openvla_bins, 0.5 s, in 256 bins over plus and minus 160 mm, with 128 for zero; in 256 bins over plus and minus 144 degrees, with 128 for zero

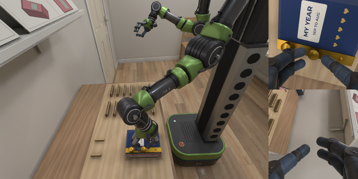R 21 -401 948, -68 63 -38, -22 -67 -71, 11, tips 0 -14 145, 12 14 147, -12 14 147. L 41 249 592, -6 80 60, 99 0 10, 25, tips 0 22 146, 12 -20 147, -12 -20 146. Base. Camera 1452, -7 -78 -62

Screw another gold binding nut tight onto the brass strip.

128 128 128 128 128 128 22 128 128 128 128 128 128 128 128 128 125 126 130 124 84 94 52 128 128 128 128 128 128 128 128 128 128 128 128
